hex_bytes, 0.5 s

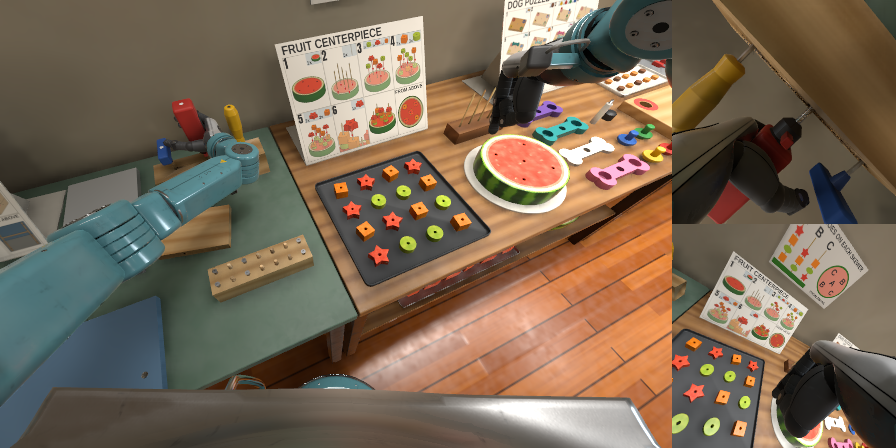R 246 264 358, 0 100 0, 2 0 100, 0, tips 21 44 80, 18 46 124, 6 44 75. L -381 417 543, -100 0 8, -8 0 -100, 58, tips 15 -10 124, 22 -83 125, 4 -83 125. Base. Camera 1366, 0 83 56, 100 0 0

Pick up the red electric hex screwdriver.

800800800800800800FFF800800800800800800800800800800800800800800800E627F971B8067FC9B47AE80C9B0782800800800
